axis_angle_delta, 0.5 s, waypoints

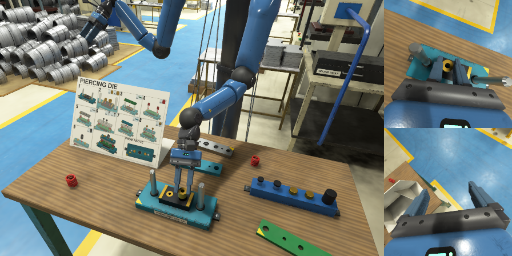R 403 -530 366, 70 -16 -69, -23 -97 0, 94. L 613 294 91, 58 38 -72, 54 -84 0, 27. Base. Camera 960 608 650, -63 -52 -57, -65 76 3

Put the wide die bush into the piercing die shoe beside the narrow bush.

right position: 0.0 0.0 0.0
left position: -0.1 0.0 -0.8; rotation: 0.22 0.97 0.03 0.5; gripper: 0.0
base: 0.0 0.0 0.0
